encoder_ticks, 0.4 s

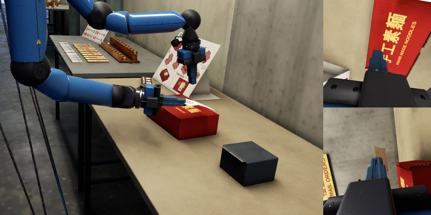R joints -28 -6 79 76 53 20, 543 -160 146, 93 -37 0, -1 -3 -100, 0. L joints -23 40 59 -5 -90 -60, 651 -5 176, 17 2 -99, -98 -14 -17, 0. Torso joints 777. Base. Camera 66 -1172 503, 35 88 -32, 93 -35 8
1725,1981,2942,2913,2646,2278,0,1787,2499,2719,1992,1022,1371,0,777,0,0,2048

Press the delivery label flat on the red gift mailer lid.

1564,2110,2864,3090,2779,2110,0,1786,2497,2721,1990,1022,1371,0,777,0,0,2048
